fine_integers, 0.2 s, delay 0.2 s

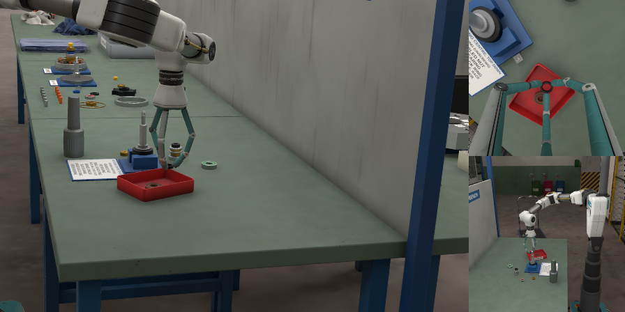R 482 -171 60, 0 0 -100, 43 -90 0, 24, tips 0 -19 199, 16 8 199, -17 8 199. Base. Camera -57 -1966 610, 36 89 -27, 93 -36 5
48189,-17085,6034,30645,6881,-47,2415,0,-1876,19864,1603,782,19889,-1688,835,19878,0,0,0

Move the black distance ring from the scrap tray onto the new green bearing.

55855,-10637,5986,30640,6870,22,924,0,-1645,19773,1121,673,19821,-1258,754,19817,5,-3,1
